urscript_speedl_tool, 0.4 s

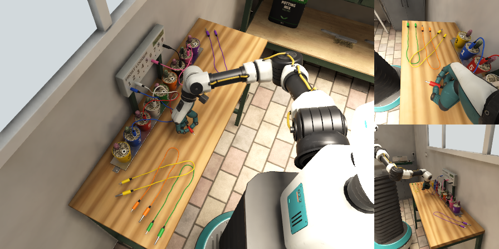R 5 1006 565, 36 91 -22, -85 21 -49, 0, tips 18 35 106, 19 56 108, 6 45 62, -10 43 55, -22 42 51. Base. Camera 1064, -1 86 51, 100 1 0

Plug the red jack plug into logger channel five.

speedl(in_tool([-0.060, -0.011, -0.106, 0.25, -0.23, 0.94]), a=5)
rq_move(255)
set_thumb([0.001, 0.009, -0.003])
set_index([0.002, -0.005, -0.005])
set_middle([0.000, 0.000, 0.000])
set_ring([0.000, 0.000, 0.000])
set_little([0.000, 0.000, 0.000])
set_base([0.000, 0.000, 0.000])
